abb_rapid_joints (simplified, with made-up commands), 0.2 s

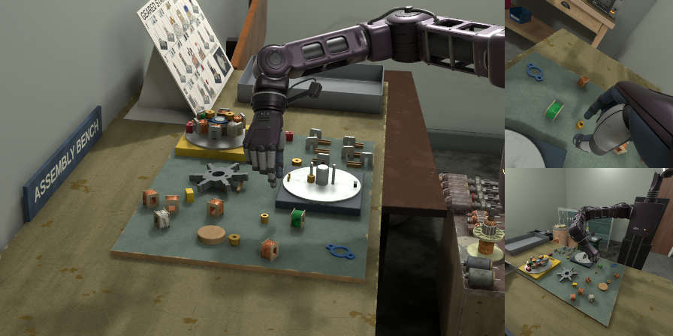R joints 81 51 -92 81 124 -68 -62, 484 -180 85, -18 2 -98, 9 100 1, 14, tips 12 21 104, 13 58 106, 6 36 62, -9 34 56, -18 33 50. Torso joints 680. Base. Camera 245 1136 734, 19 -88 -43, -97 -22 3
MoveAbsJ [80.8,51.3,-92.3,81.2,124.2,-68.1,-62.0], v10, fine, tool0;
g_MoveTo 13.9;
Set_thumb [12.4,20.6,104.3];
Set_index [12.9,58.0,105.7];
Set_middle [5.7,36.1,61.9];
Set_ring [-8.6,33.9,55.5];
Set_little [-18.0,32.8,50.2];
Set_torso [680.4];
Set_base [0.0,0.0,0.0];

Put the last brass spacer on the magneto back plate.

MoveAbsJ [79.8,45.9,-92.0,78.0,122.7,-66.5,-60.8], v200, fine, tool0;
g_MoveTo 14.1;
Set_thumb [12.5,20.4,104.3];
Set_middle [5.7,36.1,62.0];
Set_ring [-8.6,33.9,55.6];
Set_little [-17.8,33.0,50.4];
Set_base [0.0,-0.3,0.0];
